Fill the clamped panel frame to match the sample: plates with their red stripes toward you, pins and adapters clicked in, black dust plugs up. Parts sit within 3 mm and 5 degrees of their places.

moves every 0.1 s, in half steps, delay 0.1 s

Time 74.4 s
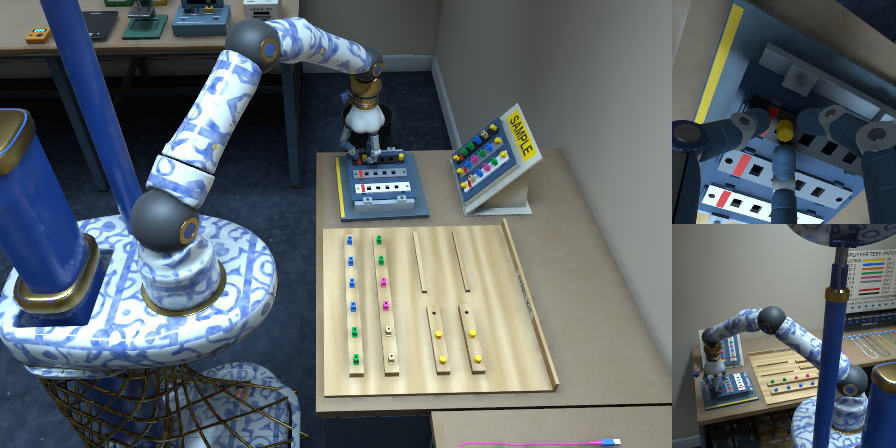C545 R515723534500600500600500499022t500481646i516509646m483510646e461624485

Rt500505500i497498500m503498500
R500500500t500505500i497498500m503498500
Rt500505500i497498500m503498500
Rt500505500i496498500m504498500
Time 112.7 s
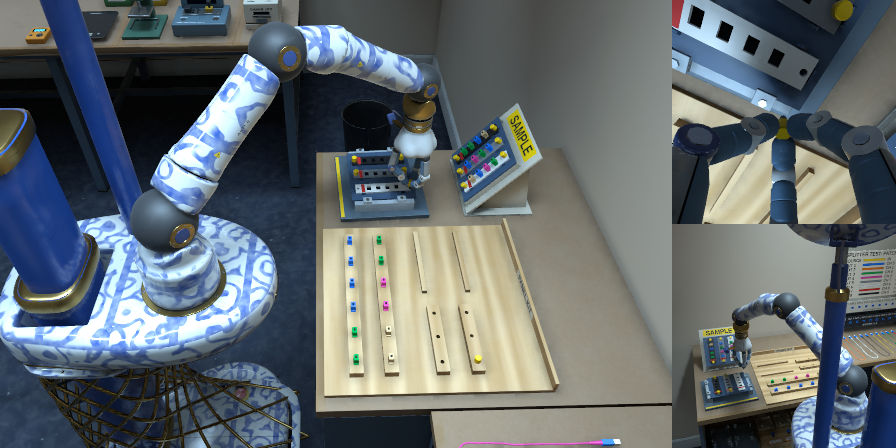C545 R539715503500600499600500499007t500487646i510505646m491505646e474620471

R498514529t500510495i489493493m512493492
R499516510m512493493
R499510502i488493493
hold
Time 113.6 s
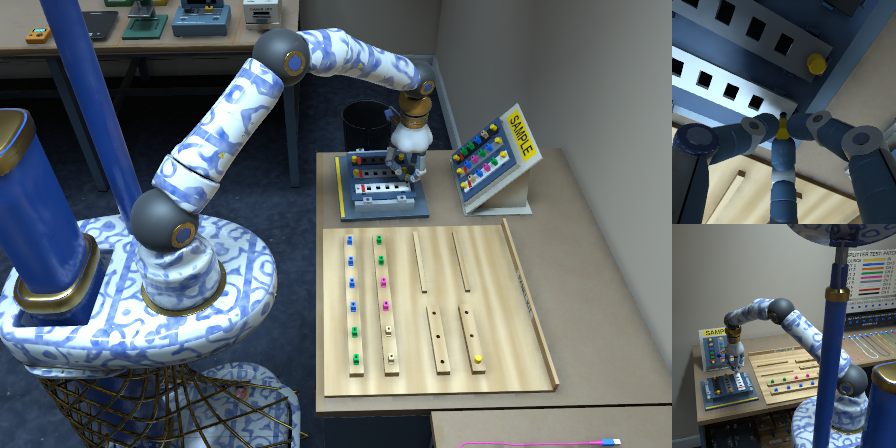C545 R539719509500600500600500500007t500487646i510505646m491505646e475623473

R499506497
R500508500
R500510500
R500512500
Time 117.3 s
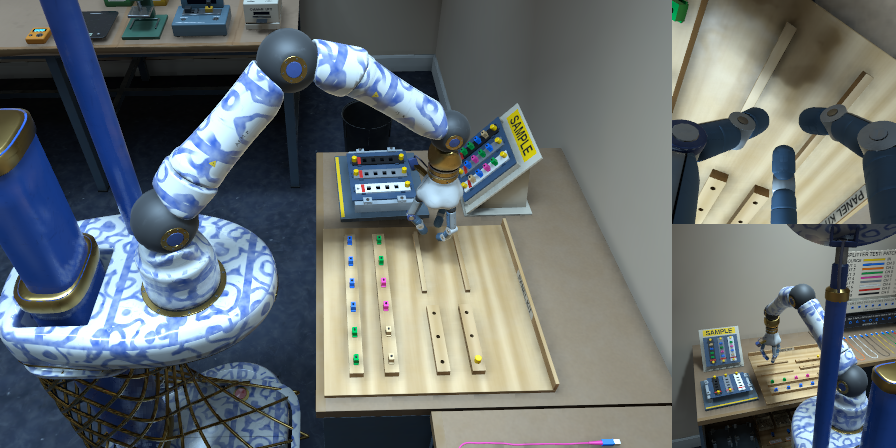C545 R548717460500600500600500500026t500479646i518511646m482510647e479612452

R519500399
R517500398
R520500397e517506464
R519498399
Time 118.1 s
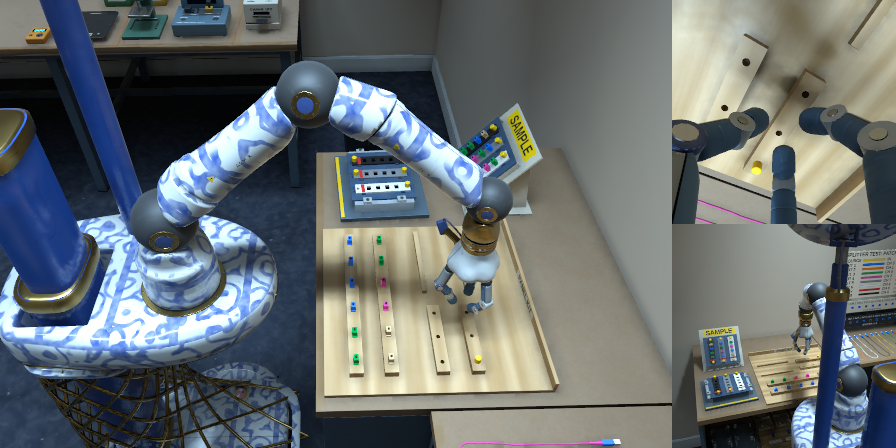C545 R557717414500600501600500499026t500479646i518511646m482510647e487615432

R516512412498500499500
R514522424
R509532444
R505538468
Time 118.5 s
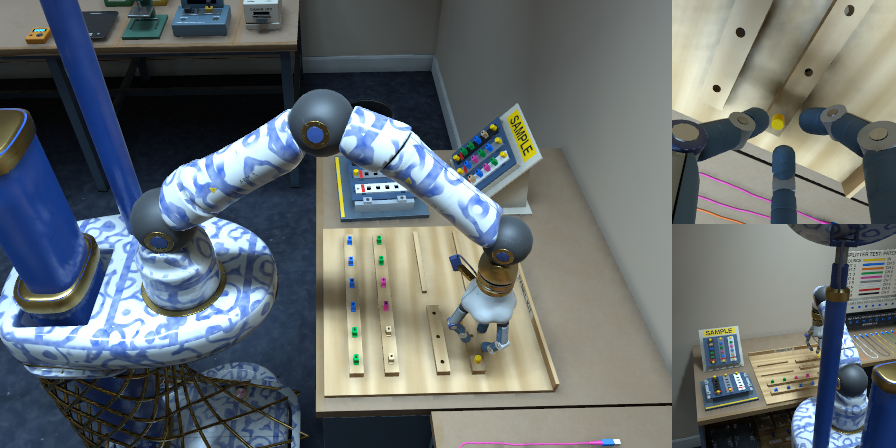C545 R560722395500600500600500500026t500479646i518511646m482510647e493622421

R503540486
R501532496
R500522500
R500512500
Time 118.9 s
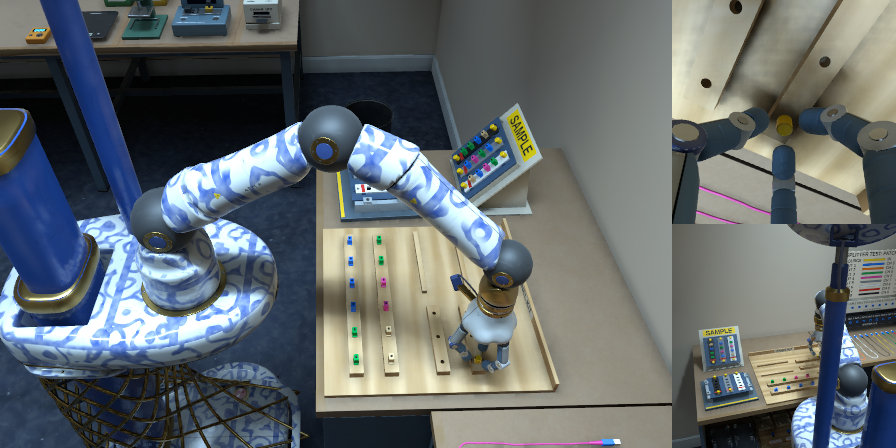C545 R561729393500600500600500500026t500479646i518511646m482510647e495626419

hold
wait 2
R501498503t500505500i496498500m505497500
R501496503
Ri496498500m505497500
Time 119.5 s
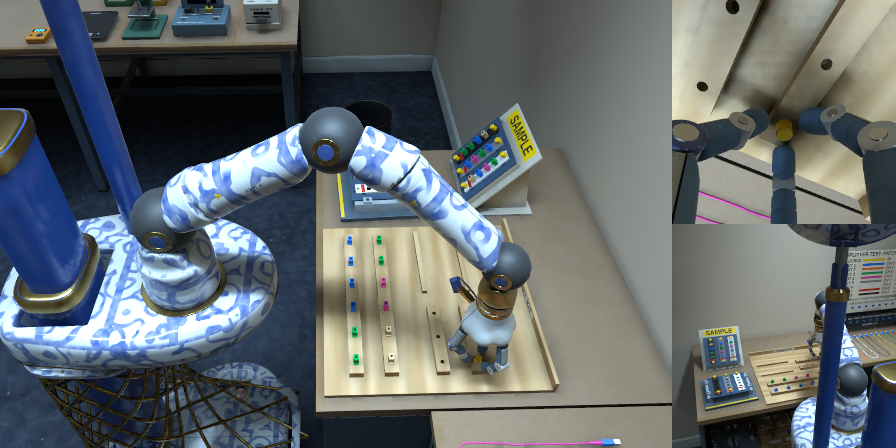C545 R561730393500600500600500500024t500480646i517510646m483510647e496626419

Rt500505500i496497500m505497499
Ri496497500m505497499
Rt500504500i496497500m505497500
Rt500499500i496498500m500501500
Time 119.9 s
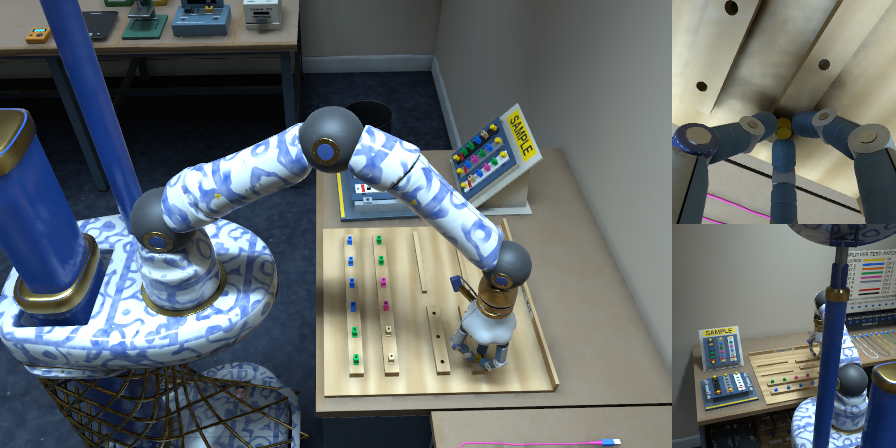C545 R561729393500600500600500500011t500487647i512507647m489506647e496626419

Rt500499500i496498500m499500500
Rt500505498i495497497m507496496
Rt500509496i491495494m512493494
R500498500t500509496i491495494
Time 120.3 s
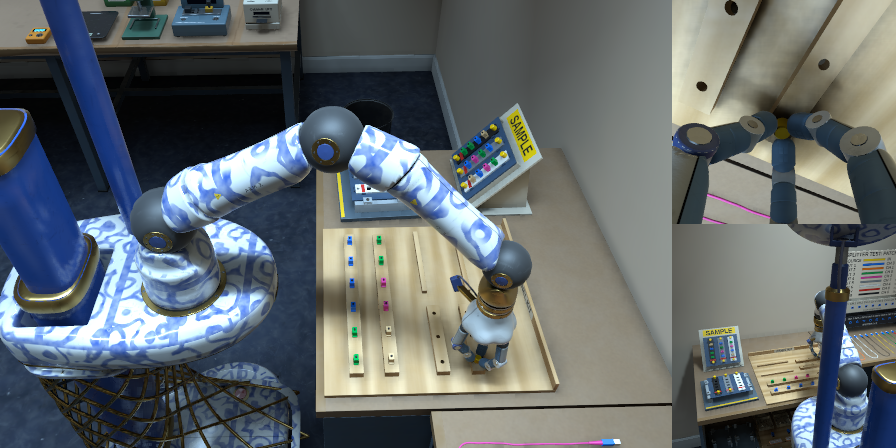C545 R561729394500600500600500500009t500486647i510506647m489506647e495626419

R500482500t500509496i490495494m511494494
R497464503
R492448516
R485442535
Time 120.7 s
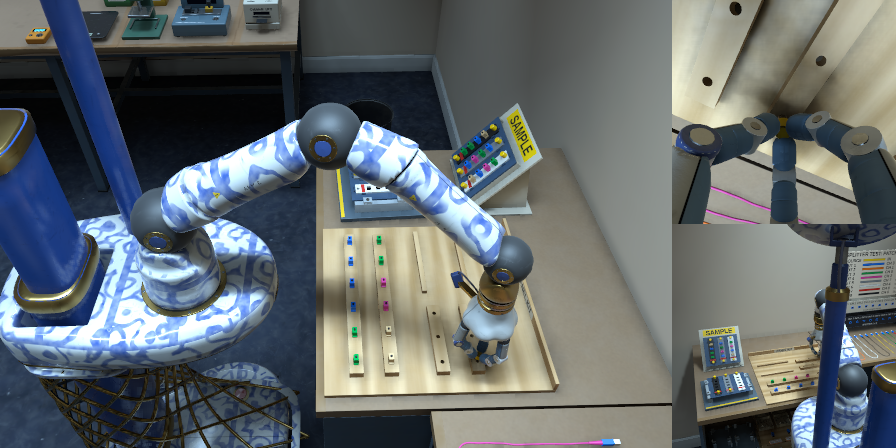C545 R561726394500600500600500500007t500488646i509505646m490506647e494624420

R472454562
R462468584t500509495i489494493m512492492
R458482595t500509496i490495494m512492493
R457494597t500510495i489494493m513492492e464468553
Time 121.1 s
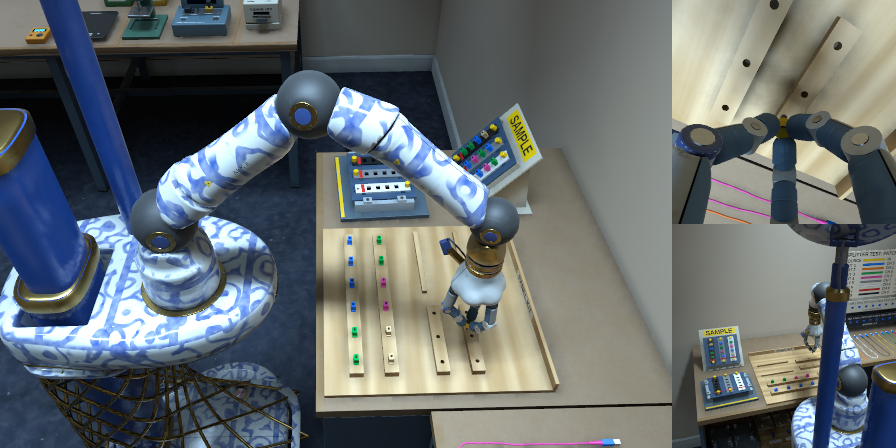C545 R554715409501600499600499500007t500488646i509505646m490506646e484611430

R456498599t500511494i487493492m515491491
R454500598t500510495i489494493m513492492
R454500598t500508496i490495494m511493493
R456500599i491495495m511493494
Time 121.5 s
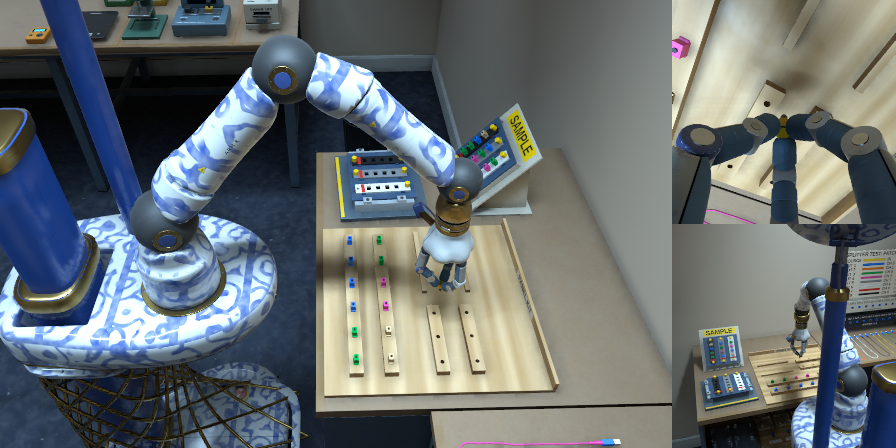C545 R545715428501600499600499499007t500488646i509505646m490506646e478607438

R456500599
R456500599
R457498597
R457500597502500501500
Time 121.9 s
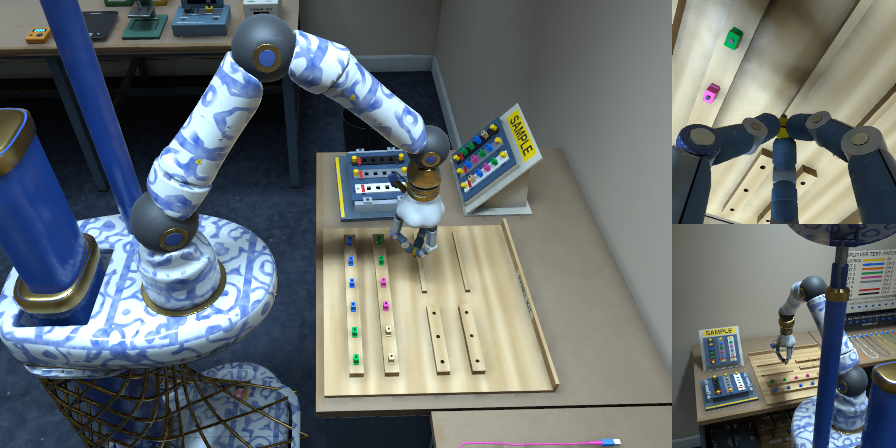C545 R534715453500600499600500500007t500488646i509505646m490506647e469603448

R454500598
R456500599
R456500599
R457500597
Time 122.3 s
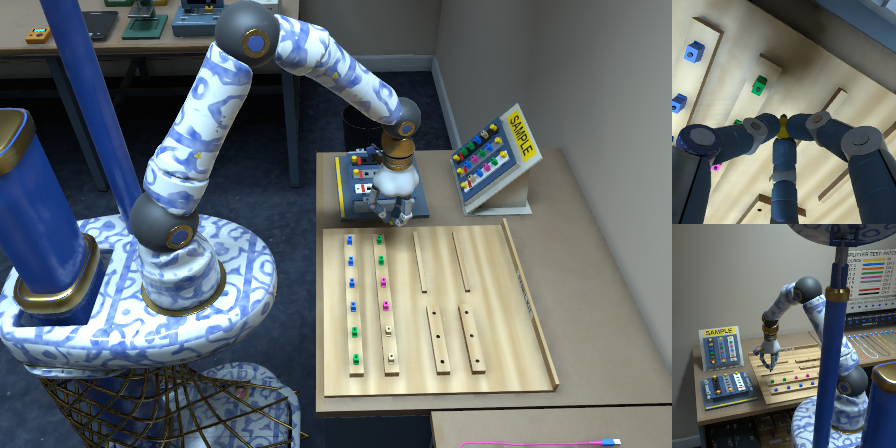C545 R525715472500600500600500499007t500488646i509505646m490506647e464602454

R456500593
R460500590e476510538
R463502580e478510537
R469502570i491496495m511492493
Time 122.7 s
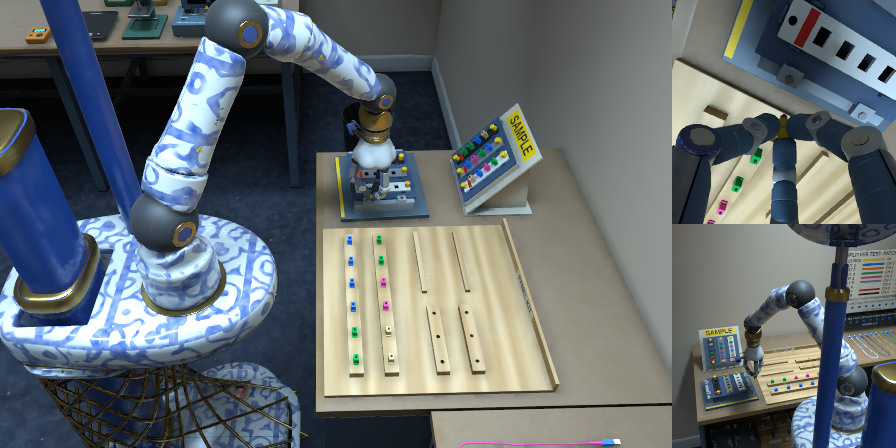C545 R516715493500600499600500499007t500488646i509505646m490506647e459603462

R476506555
R481508542
R487512525
R494514511
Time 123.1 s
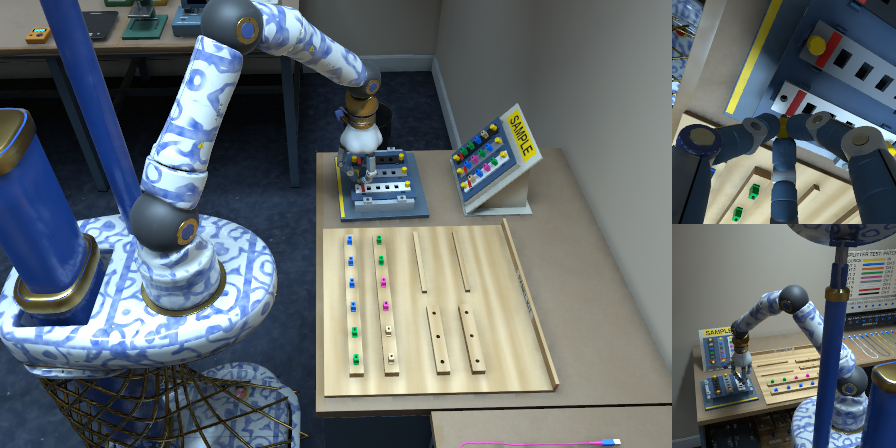C545 R510716506500600499600500499007t500488646i509506646m490506647e456606468

R499510504
R500504500
hold
hold
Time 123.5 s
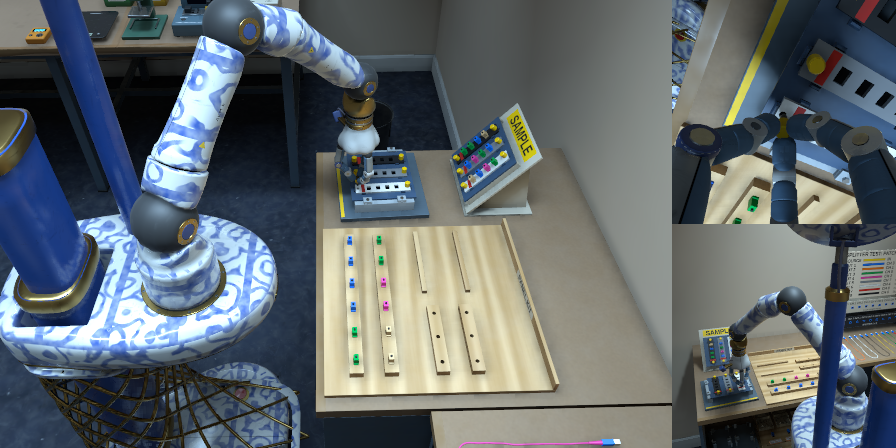C545 R509718507500600500600500499007t500488646i509506646m490506647e457607470

R501502496t501509496i490496495m513492492
R502506494
R501508496t501509495i490495494
R501508498t501509495i489495494
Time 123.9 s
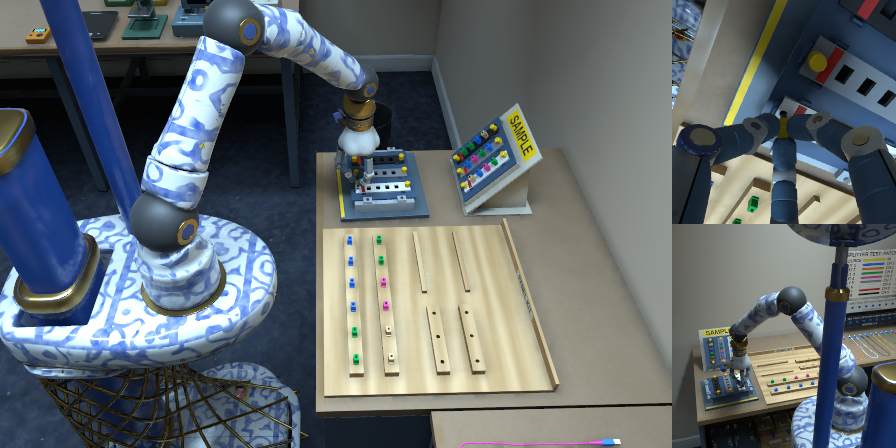C545 R510719506500600500600500499007t500488646i509506646m490506647e457607470

R499508497
R501510498
R500512500
R500514500
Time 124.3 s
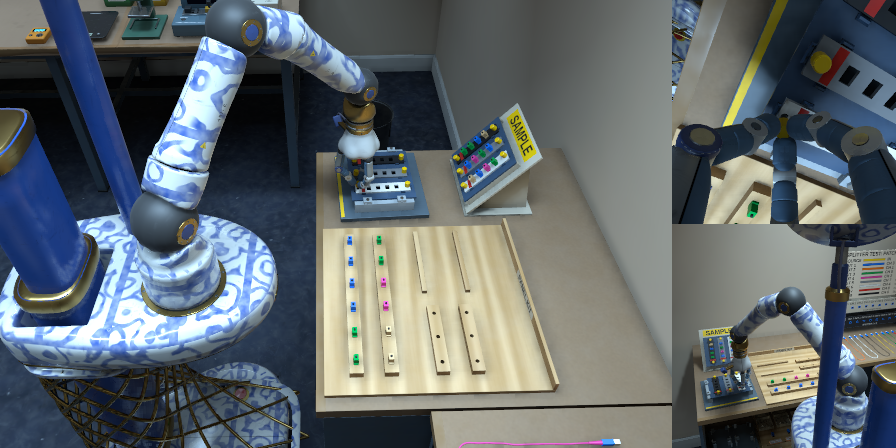C545 R510722506500600500600500499007t500488646i509506646m490506647e458608470

R500514500t501509495m514491491
R501514498t501510495
R499516497t501511494i487494492m516490489
R499516497t501513493i485493491m517489488
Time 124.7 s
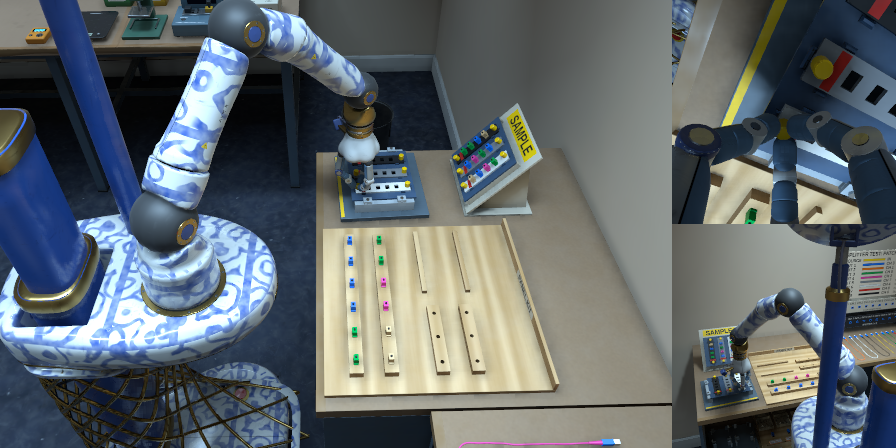C545 R510723506500600500600500500007t500488646i509506646m491506646e458609471

R501516498t501513493i484492490m517488488
Rt501513494i485493492
Ri484491490m517489490
hold
R499512497
R499502497t500512494i485492491m516490490
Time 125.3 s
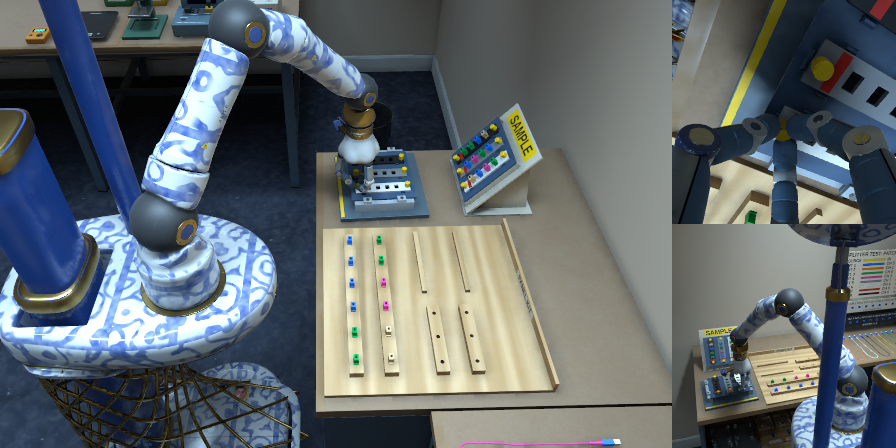C545 R510724506500600500600500500006t500488646i509505645m491506646e459609471

R499494497i486492492m515490491
R499494497t500511495i487492492m514491491
Rt500510495i487493493m513491492
R501496498i488493493
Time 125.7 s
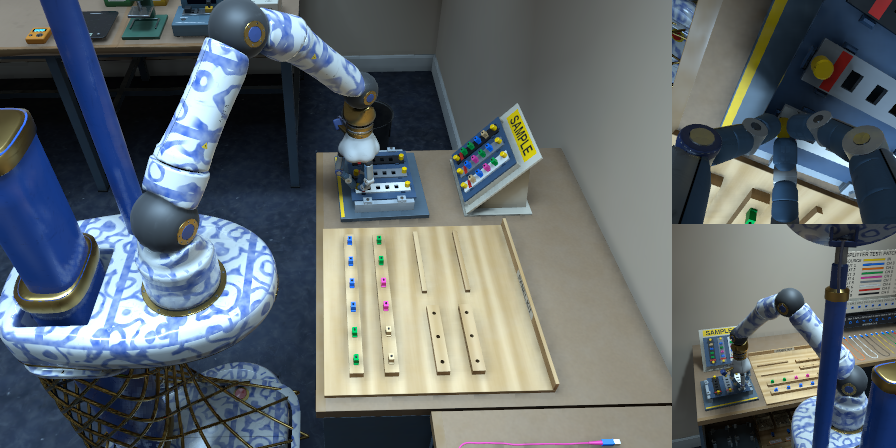C545 R510723506500600500600500499007t500488646i510506646m491506646e458608471

Rt500508496i489494494m511492493
Rt500506497i492496495m508494495
R501498498t500502499i497499499m503498499
R499500497t500499500i501500500m500501500
Ri501501500m499501500
R501496498t500499500i501501500m498501500
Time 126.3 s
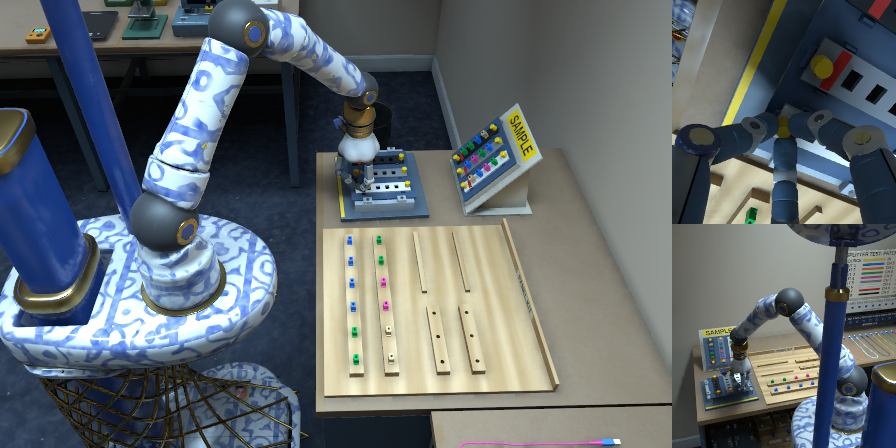C545 R510723506500600500600500499009t500487646i511506647m491507647e458608471

R501480498t500498499i501501499m497501499
R501468492t500494500i504503500m494503500
R502472465t500494500i505503500m493503500
R507486432i505503500
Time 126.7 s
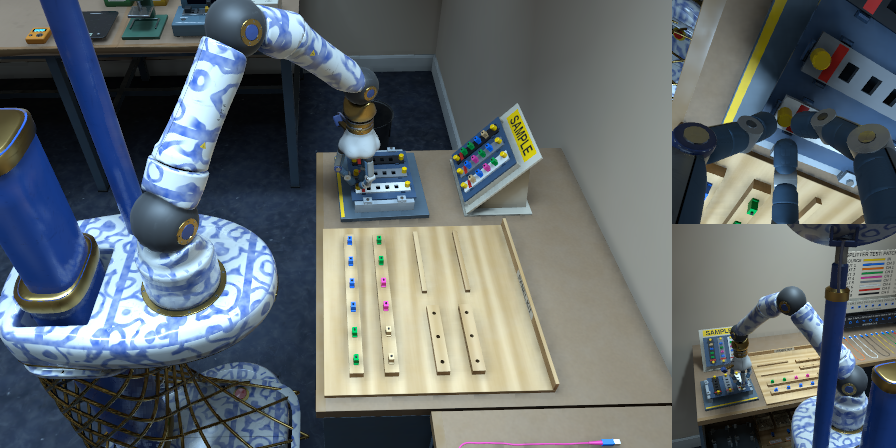C545 R510719505500600500600500500015t500484646i513508646m488509646e457606469

R509492410t500498500
R509496397
R510498393t500499500
R511498391
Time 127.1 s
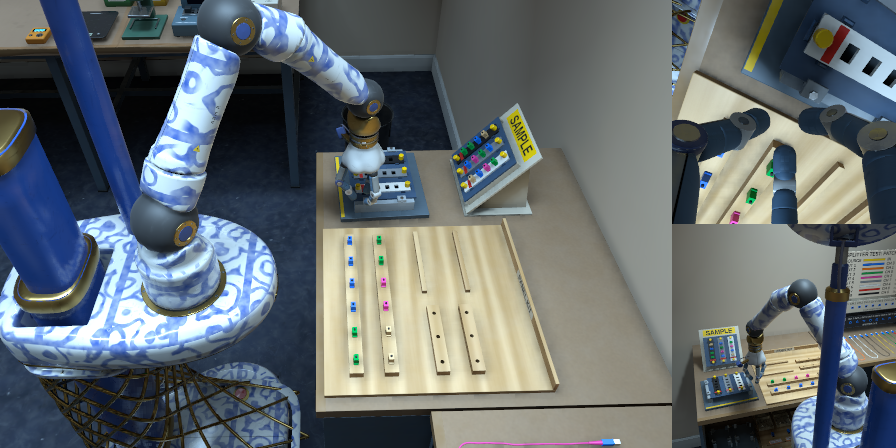C545 R511717487500600500600500500025t500480646i518510646m482511646e457601459

R510498393
R510500393
R511500391
R511500391
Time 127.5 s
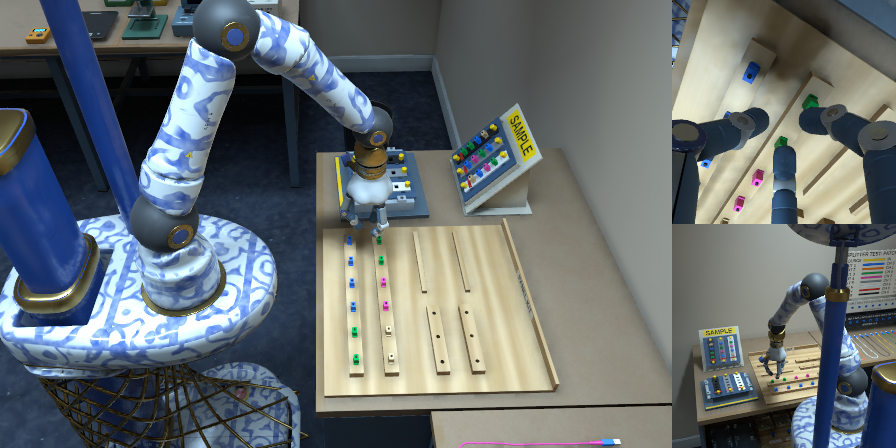C545 R514717460500600501600500500026t500479646i518511646m482511646e458596446

R510500393e507496469
R510500393
R510500393
R509500391
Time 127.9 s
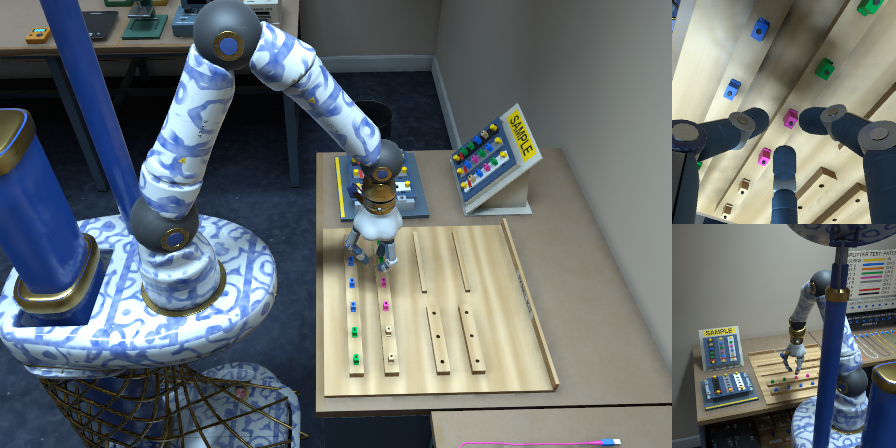C545 R517717436500600501600500500026t500479646i518511646m482511646e461596438

R509500391
R510500393
R512504396
R509508403
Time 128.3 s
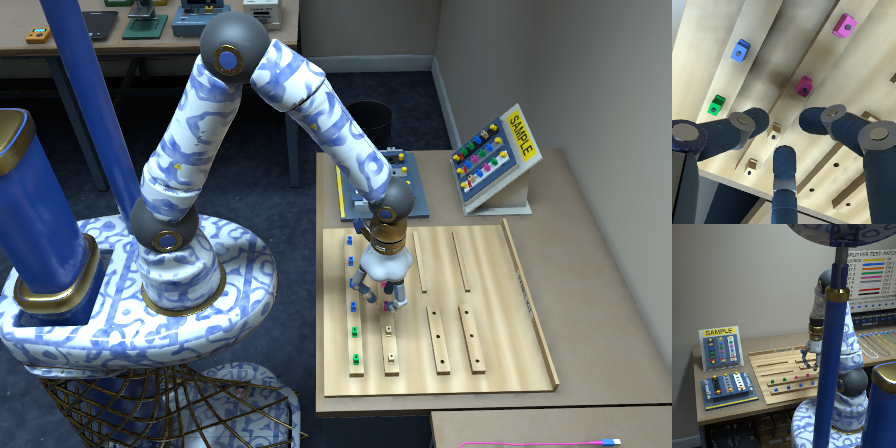C545 R518717415500600501600500500026t500479646i518511646m482511646e464596431

R507516415
R505526432
R506536460
R502542482
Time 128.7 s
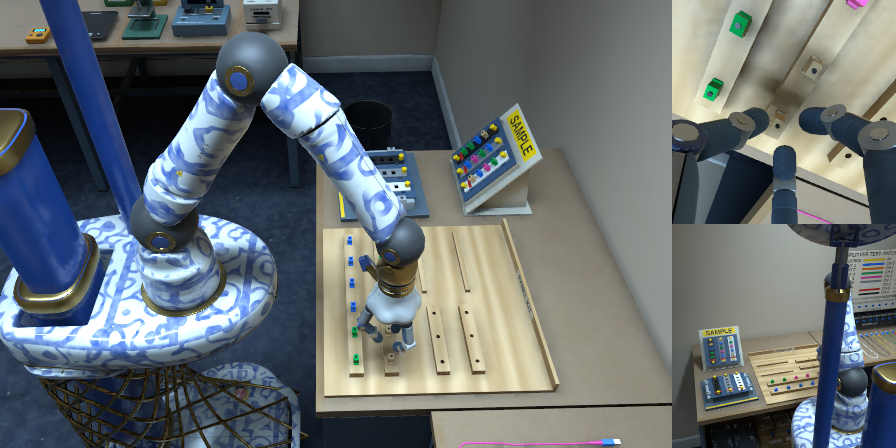C545 R520721397500600501600500500026t500479646i518511646m482511646e470600423

R500534494
R500524500
R499512502
hold
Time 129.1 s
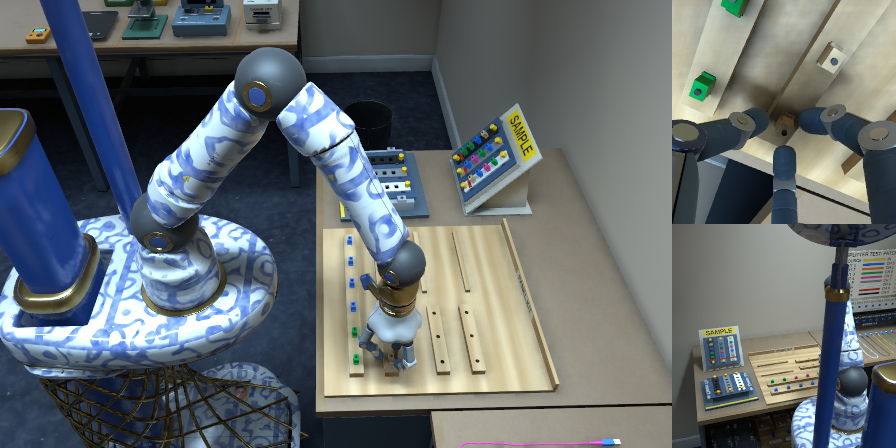C545 R521728394500600500600500499026t500479646i518511646m482511646e475604421

hold
hold
Rt500504500i497498500m504497500
hold
Rt500504500i497498500m504497500
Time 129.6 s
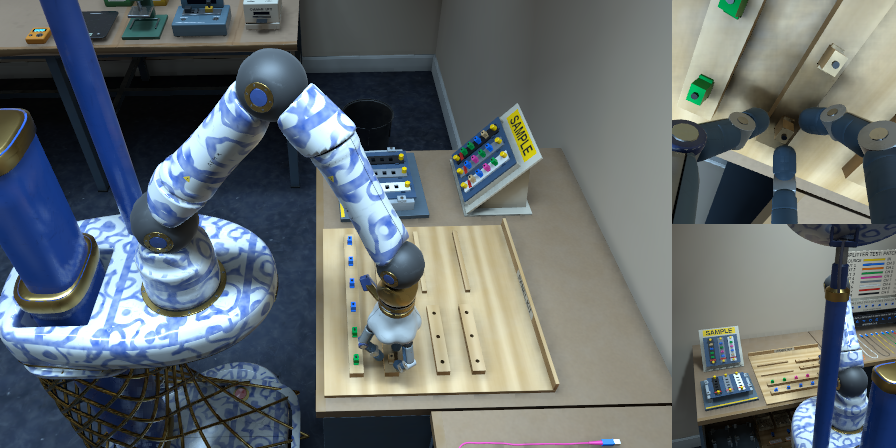C545 R521729394500600500600500499022t500481646i517510646m484510647e475604421

Rt500504500i496498500m504497500
Rt500504500m504498500
Rt500504500i496498500m504497500
Rt500504500i496498500m501500500
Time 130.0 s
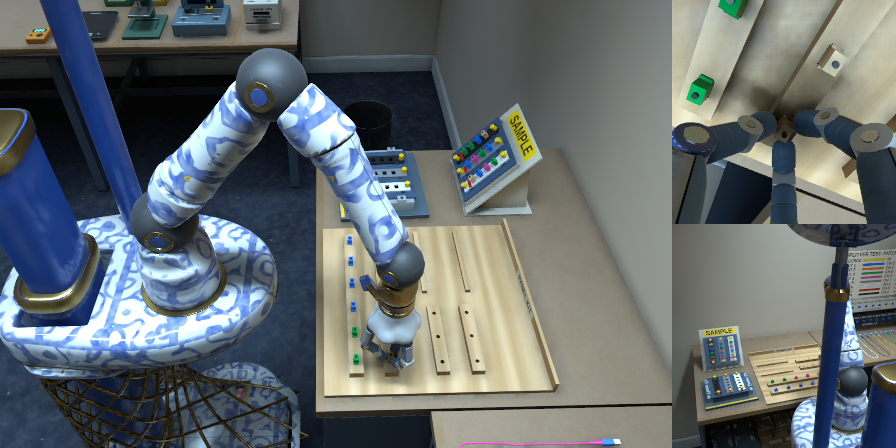C545 R521729394500600500600500499013t500486646i513508646m488507647e475604421

Rt500504500i501500500
Rt500500499i499499499m503499499
Rt500502498i494497497m508495496
Rt500504498i491495496m510494495
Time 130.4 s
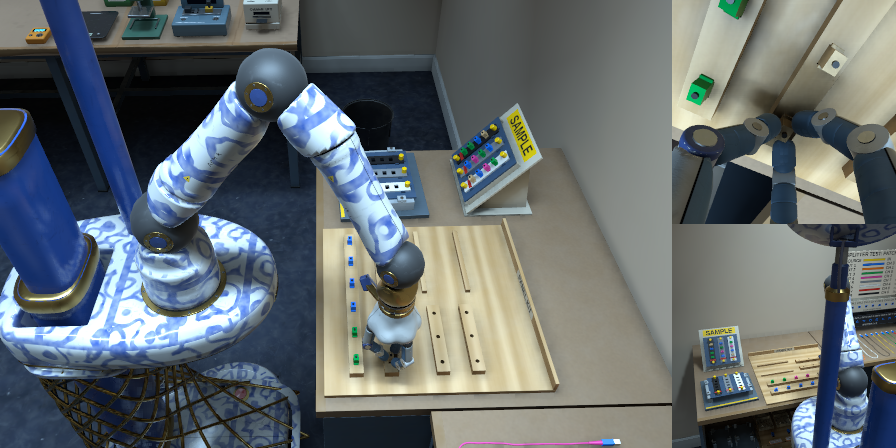C545 R521729394500600500600500499012t500489647i513508647m487507647e475604421

Rt500503499i494497498m506496497
Rm506497497
hold
hold
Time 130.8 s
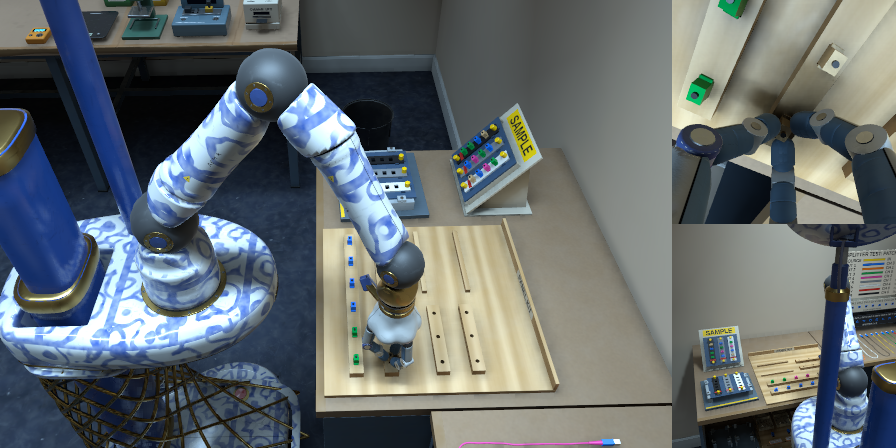C545 R521729394500600500600500499010t500488646i512507647m488506647e475604421

R500482500m506498497
R499464502
R501450515
R503444533
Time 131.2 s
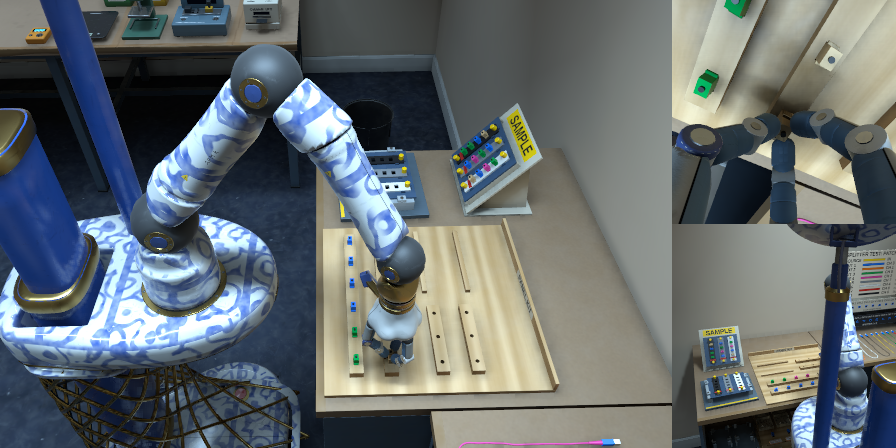C545 R521724395501600500600499499010t500488646i512507647m489506647e471600422

R504450561500498500500
R506466585t500504498i493497496m507497497
R509482599m508496496e481492546
R510492603i492496496
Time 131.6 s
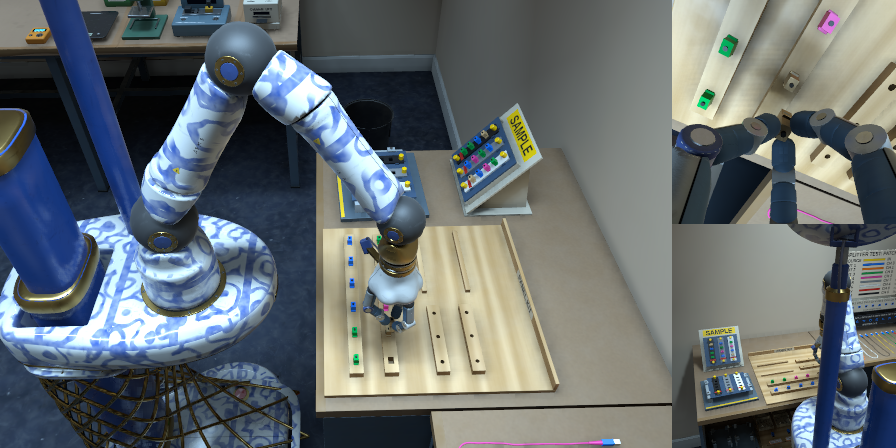C545 R521715407501600500600499500010t500488646i512507647m489506647e465597428

R507496605500498500500t500504498
R508498603
R508500603
R507502605
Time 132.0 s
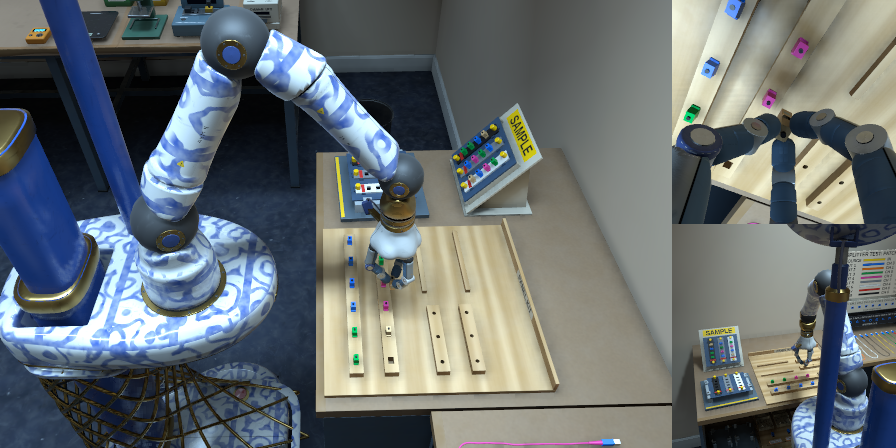C545 R523714433501600499600499501009t500488646i512507646m489506647e463597439

R507500605503498499500
R507500605
R508500603
R507500605501500498500
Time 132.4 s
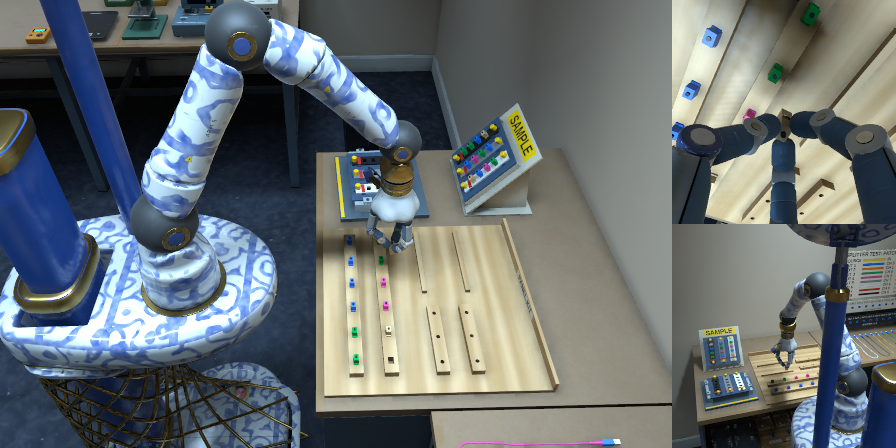C545 R525714456501600500600499502009t500488646i512507646m489506647e463599448

R507500605501498498500
R508498603
R508500603
R508500603
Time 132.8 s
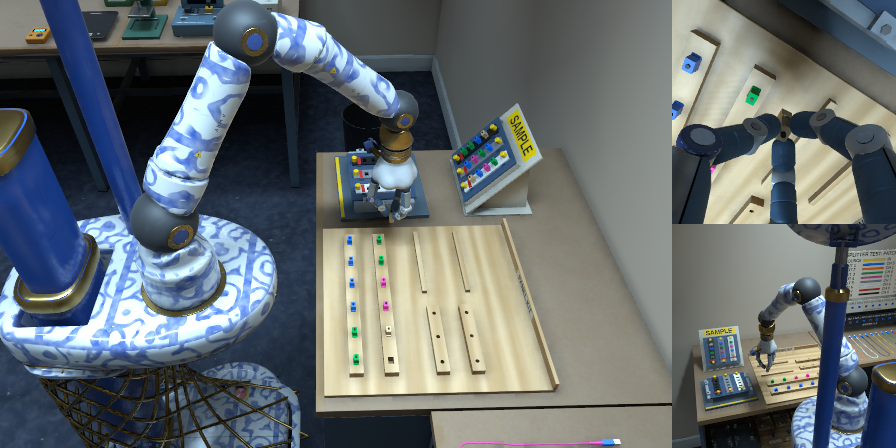C545 R527714479501600499600499503009t500488646i512507646m489506647e464604458

R507500605501498498500
R508500603e503534552
R508500603e503538552
R506500602
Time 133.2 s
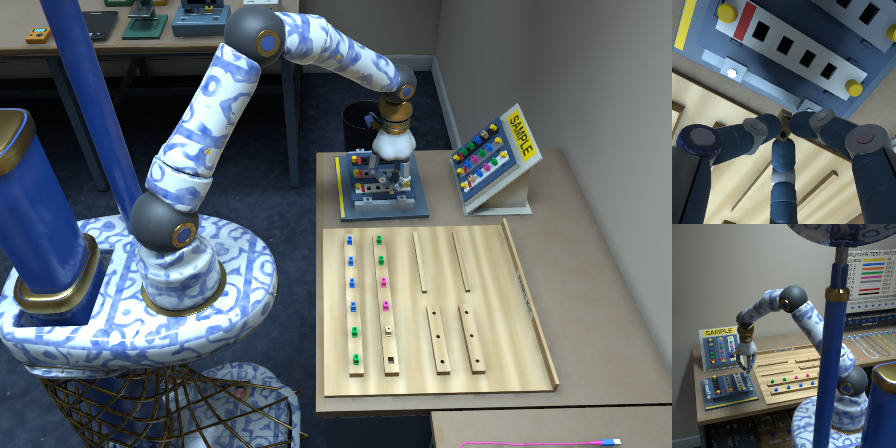C545 R529714502502600499600498504009t500488646i512507646m489506647e466612470

R507500598
R508502592503498497500
R505504580
R506504568
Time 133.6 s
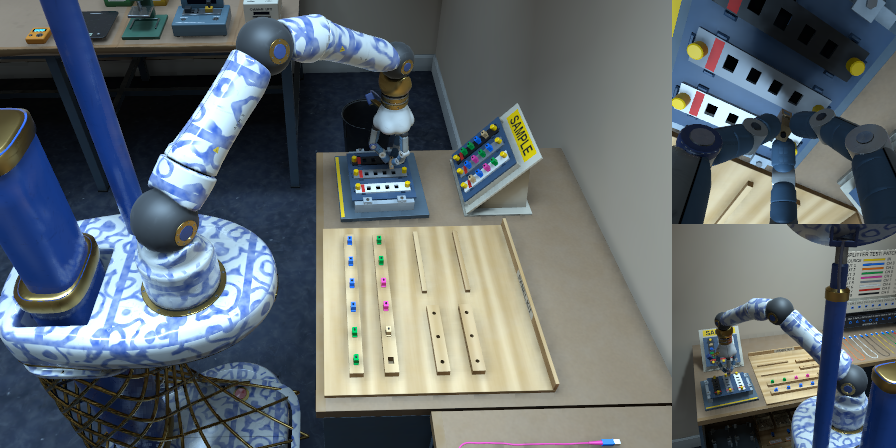C545 R530714523502600499600498504009t500488646i512507646m489506647e468623479

R505510553
R504516537
R501518520
R500518506i492497496
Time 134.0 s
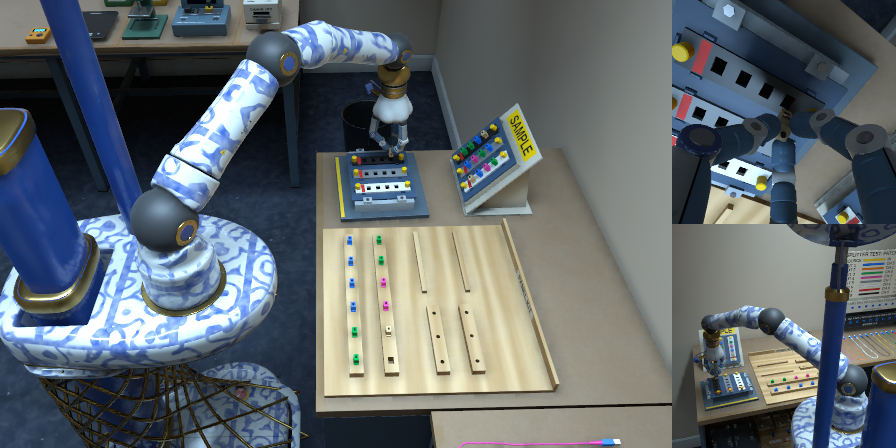C545 R531716533503600500600497504009t500488646i512507646m489506647e470630483

R500512500
hold
hold
hold
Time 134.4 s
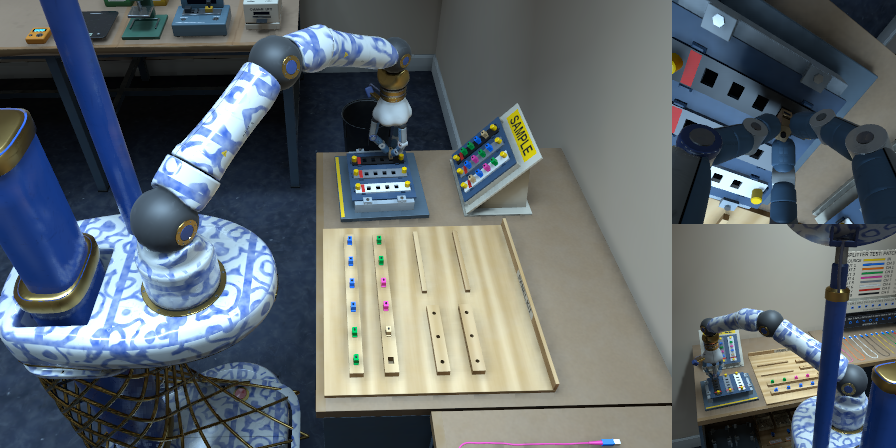C545 R531719534503600500600497505009t500488646i512507646m489506647e470631484

R503500497504504506500
R504502495509510512500
R504504495
R503504499
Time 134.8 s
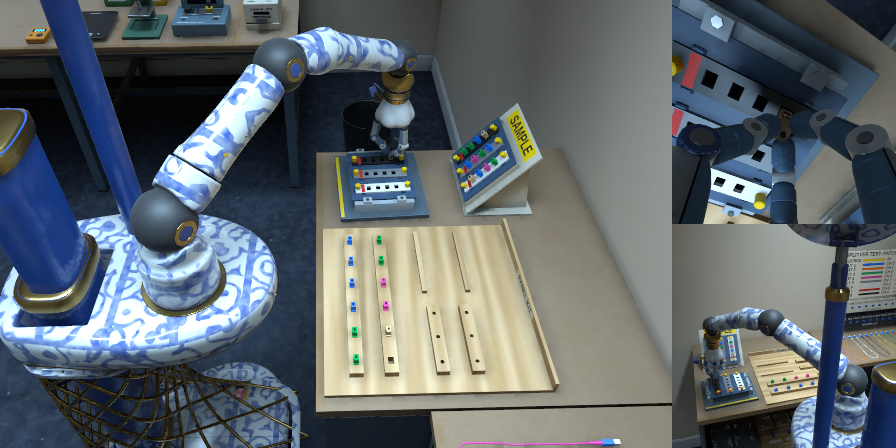C545 R532719533498600504600502500009t500488646i512507646m489506647e472632482

R500504500
R500504500
R500504500
R500504500
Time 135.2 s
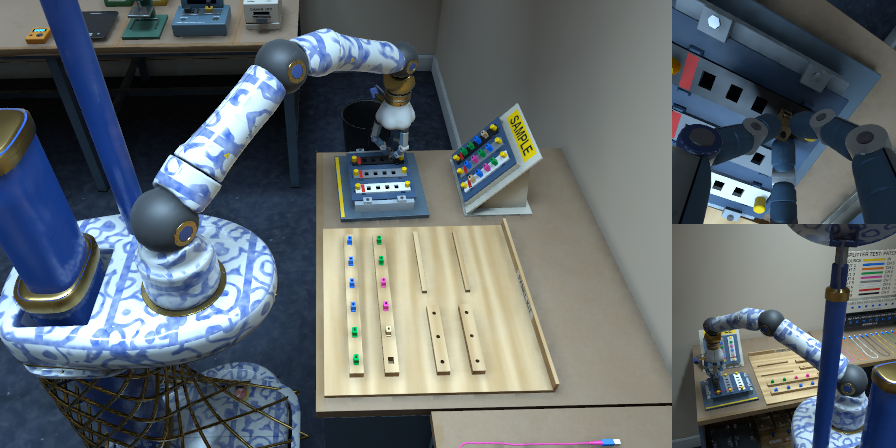C545 R531720534498600504600502500009t500488646i512507646m489506647e473632482

R501504498
hold
hold
hold
R500504500t500508496i488495494m511493494
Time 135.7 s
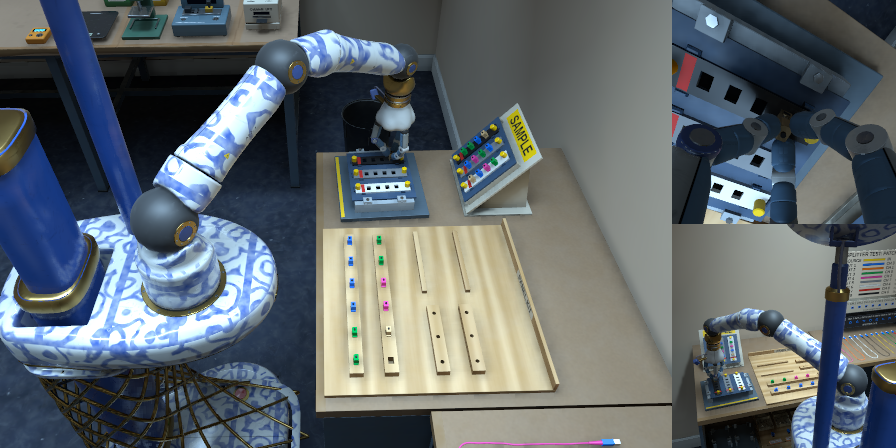C545 R532721533498600504600502500009t500488646i512507646m489506647e473632482

R500508500t500512493i482492489m517490489
R500510500t500513493i482491489m518490489
R500510500
R500510500
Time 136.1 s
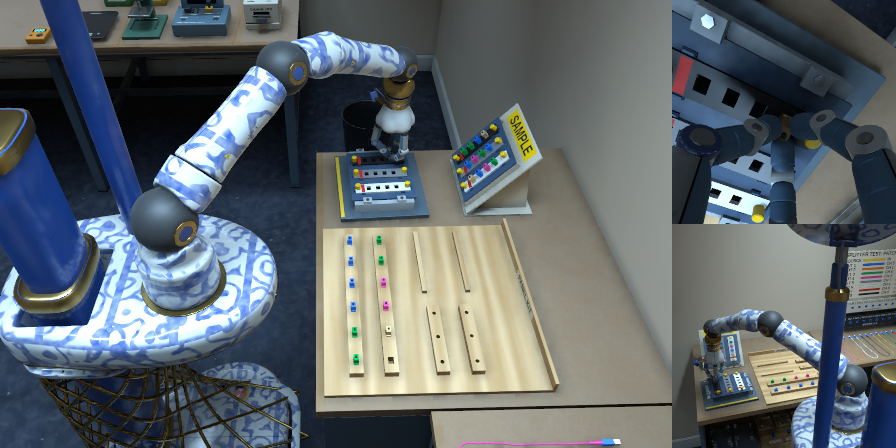C545 R532723533498600504600502500008t500490645i511507646m489505646e474633482

R498512499
R500516500t500511494
R500518500499500502500
R500518500
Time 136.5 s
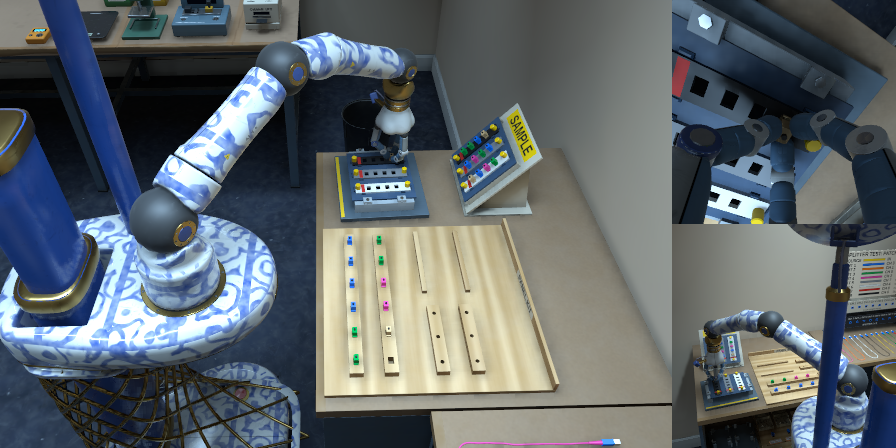C545 R532724534498600504600502500007t500490645i511507646m489505646e474634482

hold
hold
R498504499t500510495i484491490m517493490
R498494499
R500494500
